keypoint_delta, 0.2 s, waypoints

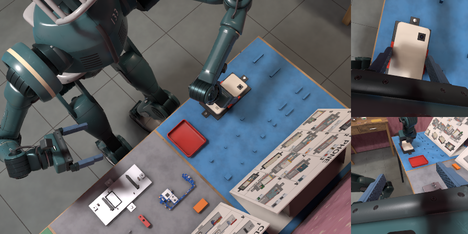R -309 1198 408, 85 32 41, 48 -18 -86, 110. L 100 1362 635, 41 83 38, 69 -1 -72, 73. Base. Camera 1400, -5 93 37, 100 5 0

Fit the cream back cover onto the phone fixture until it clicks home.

R500500500 L500508500494501506506501494 B500500500
